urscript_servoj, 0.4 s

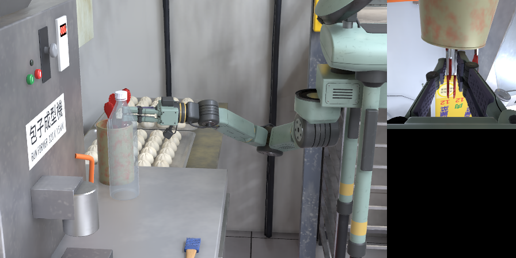R joints 74 64 -74 137 -164 48 -132, 789 -1 215, 97 24 6, -24 97 -10, 18. Torso joints 581. Camera 406 1840 763, 10 -95 -31, -100 -10 0
servoj([1.2971, 1.1202, -1.2983, 2.3854, -2.8614, 0.8323, -2.3097])
rq_move(217)
set_torso([0.581])

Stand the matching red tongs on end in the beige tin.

rq_move(123)
